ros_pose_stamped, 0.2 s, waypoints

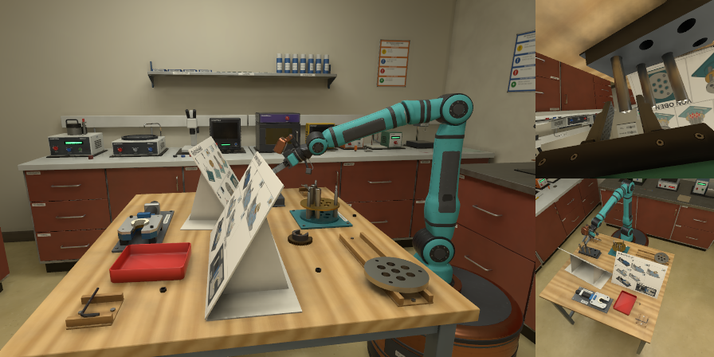R 770 25 960, 82 -3 -57, 3 100 0, 37. Base. Camera 587 1414 1262, 15 -96 -23, -99 -15 0
pose: {position: {x: 0.7699, y: 0.0246, z: 0.9598}, orientation: {x: 0.015, y: 0.887, z: -0.008, w: 0.461}}
gripper: {position: 0.0368}
base: {forward: 0.0000, left: 0.0000, turn_left: 0.000}

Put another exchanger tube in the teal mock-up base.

pose: {position: {x: 0.7699, y: 0.0247, z: 0.9595}, orientation: {x: 0.015, y: 0.887, z: -0.008, w: 0.461}}
gripper: {position: 0.0088}
base: {forward: -0.0002, left: 0.0000, turn_left: 0.000}
